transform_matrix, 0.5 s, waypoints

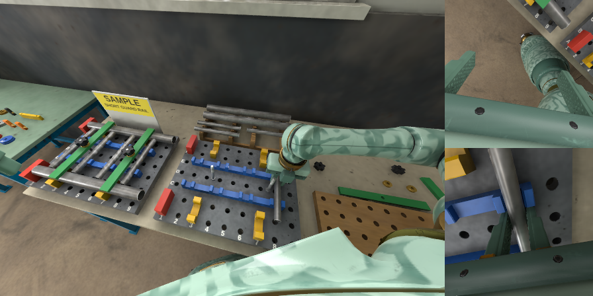R 320 -265 55, 0 0 -100, -47 -88 0, 22. L 348 332 327, 0 -1 -100, 0 -100 1, 110. Base. Head -15 51. Camera 141 -20 524, 61 -16 -77, -26 -97 0
right matrix: 0.881 -0.473 -0.002 0.320 -0.473 -0.881 -0.003 -0.265 0.000 0.003 -1.000 0.055; gripper: 0.022
left matrix: 1.000 0.002 -0.003 0.348 0.002 -1.000 -0.007 0.332 -0.003 0.007 -1.000 0.327; gripper: 0.110
base: 0.000 0.000 0.000
head: -0.261 0.883

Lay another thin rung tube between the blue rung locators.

right matrix: 0.881 -0.474 -0.003 0.320 -0.474 -0.881 -0.002 -0.265 -0.001 0.003 -1.000 0.081; gripper: 0.032
